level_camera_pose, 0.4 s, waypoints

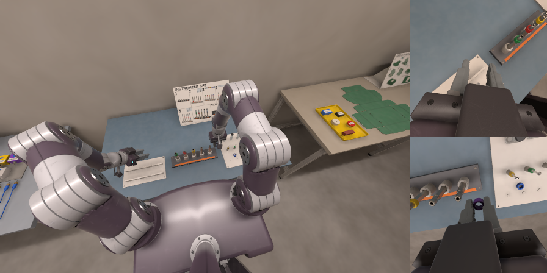R 73 744 422, 1 100 0, 97 -1 23, 19. L -349 711 340, 41 74 54, 80 -1 -60, 34. Base. Camera 890, 0 84 54, 100 0 0
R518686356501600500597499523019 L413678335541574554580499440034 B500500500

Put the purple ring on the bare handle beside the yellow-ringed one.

R494682353500600500597500523000
